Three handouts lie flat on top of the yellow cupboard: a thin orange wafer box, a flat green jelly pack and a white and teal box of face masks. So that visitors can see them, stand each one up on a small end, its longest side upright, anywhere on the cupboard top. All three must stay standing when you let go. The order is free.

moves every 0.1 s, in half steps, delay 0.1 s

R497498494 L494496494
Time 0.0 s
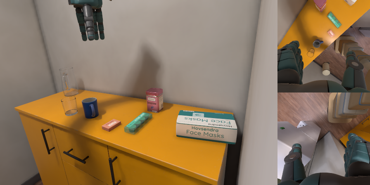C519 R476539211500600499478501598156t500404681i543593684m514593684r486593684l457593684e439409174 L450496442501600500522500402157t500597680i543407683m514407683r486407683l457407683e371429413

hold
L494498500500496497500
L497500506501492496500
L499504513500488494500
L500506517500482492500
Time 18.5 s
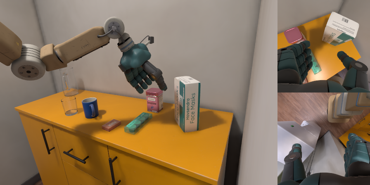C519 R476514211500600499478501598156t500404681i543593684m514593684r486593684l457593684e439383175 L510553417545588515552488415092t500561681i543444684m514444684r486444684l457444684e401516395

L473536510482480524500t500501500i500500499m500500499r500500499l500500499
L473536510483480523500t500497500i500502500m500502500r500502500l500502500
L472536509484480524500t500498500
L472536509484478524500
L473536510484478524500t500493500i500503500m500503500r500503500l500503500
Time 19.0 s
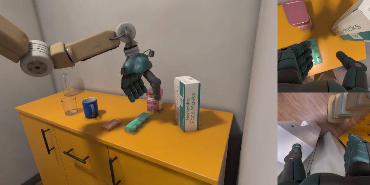C519 R476514211500600499478501598156t500404681i543593684m514593684r486593684l457593684e439383175 L502565419521598506570489430086t500558681i543447683m514447683r486447683l457447683e409513395

L473536510483480525500t500499500i500501500m500501500r500501500l500501500
L473534510484480524500t500494500i500503500m500503500r500503500l500503500
L476532510486480523500t500501500i500499500m500499500r500499500l500499500
L479528507487484518500
L486514503493492510500
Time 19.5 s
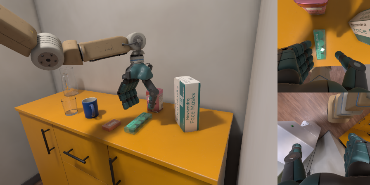C519 R476514211500600499478501598156t500404681i543593684m514593684r486593684l457593684e439383175 L495576422498600492584497446080t500554681i543448684m514448684r486448684l457448684e419508394

hold
hold
hold
hold
hold
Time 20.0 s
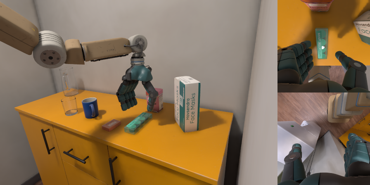C519 R476514211500600499478501598156t500404681i543593684m514593684r486593684l457593684e439383174 L494577422496599490586498448083t500555681i543447683m514447683r486447683l457447683e422506394

L500498497
hold
hold
hold
L486526494
L475558492
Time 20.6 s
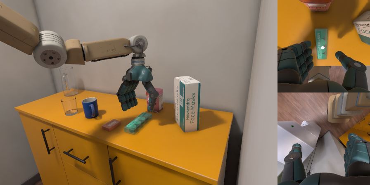C519 R476514211500600499478501598156t500404681i543593684m514593684r486593684l457593684e439383175 L495577422496599490585498448083t500555681i543447683m514447683r486447683l457447683e422506394

L477568492
L492556494t500498500i500503500m500503500r500503500l500503500
L497542494t500492500i500508500m500508500r500508500l500508500
L499526496t500488500i500512500m500512500r500512500l500512500
R494498494 L497510497t500488500i500512500m500512500r500512500l500512500
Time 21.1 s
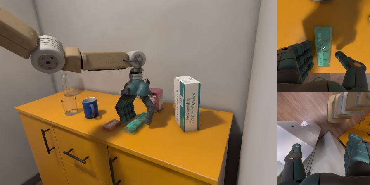C519 R476514211500600499478501598156t500404681i543593684m514593684r486593684l457593684e439383175 L491593421496599490585498448079t500554681i543449684m514449684r486449684l457449684e422510390

Lt500488500i500512500m500512500r500512500l500512500
Lt500492500i500505500m500505500r500505500l500505500
Lt500496499i500501500m500501500r500501500l500501500
Lt500493498i500503499m500503499r500503499l500503499
Lt500492498
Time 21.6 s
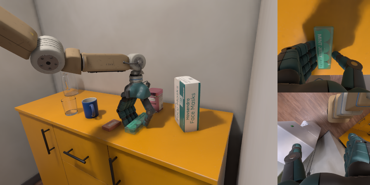C519 R476515211500600499478501598156t500404681i543593684m514593684r486593684l457593684e439383175 L491595420496599490585499448054t500542681i543462684m514462684r486462684l457462684e422510389

Li500504499m500504499r500504499l500504499
hold
hold
L496486499507510490500
L496476499516518479500
L492468497517520475500
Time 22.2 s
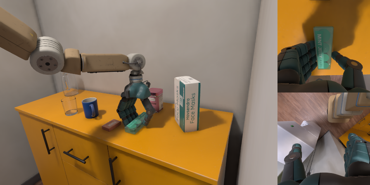C519 R476515211499600499478501598156t500404681i543593684m514593684r486593684l457593684e439383175 L491594421498600492584497445052t500540680i543463683m514463683r486463683l457463683e419512390

L493464496516522473500
L494462494516522473500
L499462493517520475500
L501462493517520475500
L501464493517520475500
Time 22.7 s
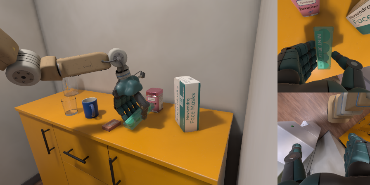C519 R476514211500600499478501598156t500404681i543593684m514593684r486593684l457593684e439383175 L491585420523597507569489429052t500540680i543463683m514463683r486463683l457463683e397520391

L501466493516520473500
L503466492516520473500
L504468490517520472500
L508470489517520472500
L510474487514518472500
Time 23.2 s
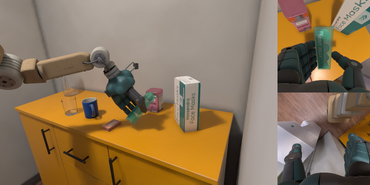C519 R476514211499600499478501598156t500404681i543593684m514593684r486593684l457593684e439383175 L493576418549586515550486415052t500540680i543463683m514463683r486463683l457463683e380522391

L511476486515516470500
L514480486514514469500
L516484484513514467500
L518488482514512466500
L520494480514506466500
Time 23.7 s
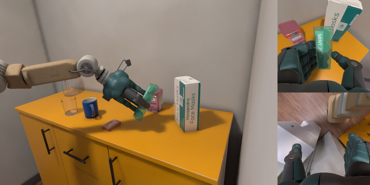C519 R476514211500600499478501598156t500404681i543593684m514593684r486593684l457593684e439383175 L497571415573566517533488406052t500540680i543463683m514463683r486463683l457463683e368524387

L523500480513502465500
L523506480513500465500
L523512480513496465500
L523518480514492466500
L521524482517490469500
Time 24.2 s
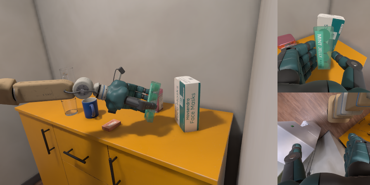C519 R476514211500600499478501598156t500404681i543593684m514593684r486593684l457593684e439383175 L504572410591536522527491404052t500540680i543463683m514463683r486463683l457463683e367532373

L518530484517490475500
L514534489517490480500
L506532494514490489500
L500526497508494494500
L499520499
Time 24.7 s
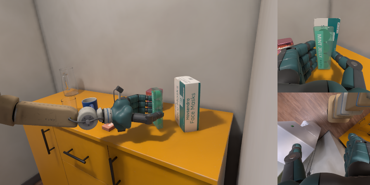C519 R476515211500600499478501598156t500404681i543593684m514593684r486593684l457593684e439383175 L508580407593512534534500406052t500540680i543463683m514463683r486463683l457463683e376537360

L499514501
L499508501499498501500
L499504501
L499502501
hold
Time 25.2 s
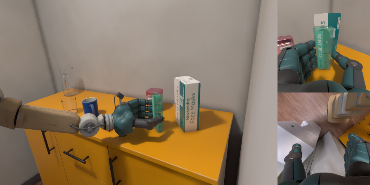C519 R476515211500600499478501598156t500404681i543593684m514593684r486593684l457593684e439383175 L509584407593511535536501407052t500540680i543463683m514463683r486463683l457463683e379537359

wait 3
L496500501
L497500503
hold
hold
Lt500496500
